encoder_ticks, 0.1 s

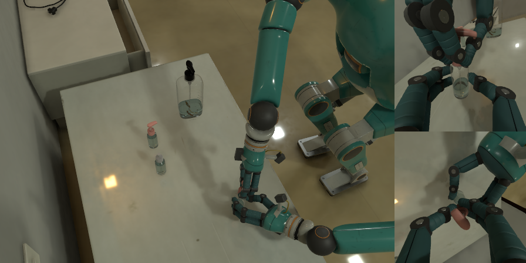R joints 157 6 -134 63 -40 31 173, 606 215 545, 24 30 -92, 26 90 36, 7, tips 0 -14 144, 12 4 144, -12 17 147. L joints 45 60 -11 92 129 -37 -15, 618 228 506, 53 -81 -26, -83 -42 -38, 23, tips 0 20 144, 12 -21 147, -12 -19 147. Torso joints 133. Camera 886 600 1455, -20 -55 -81, -94 35 0
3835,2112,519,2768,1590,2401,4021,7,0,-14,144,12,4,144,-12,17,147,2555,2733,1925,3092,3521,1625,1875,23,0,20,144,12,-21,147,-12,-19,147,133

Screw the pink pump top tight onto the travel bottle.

3836,2113,518,2767,1591,2401,4023,0,0,13,129,12,3,143,-12,-18,126,2549,2730,1927,3096,3520,1630,1870,8,0,-3,134,12,10,131,-12,11,132,133
